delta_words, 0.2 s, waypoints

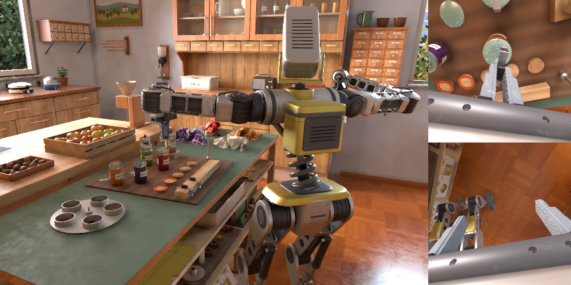R 577 327 1516, 0 100 0, 96 0 28, 110. L -221 382 1430, 1 100 0, 73 0 68, 11. Base. Camera 555, 0 28 96, 100 -1 0

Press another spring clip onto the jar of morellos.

R right 0 L left 11 down 4 away 3 cw 2 close 10 B500500500
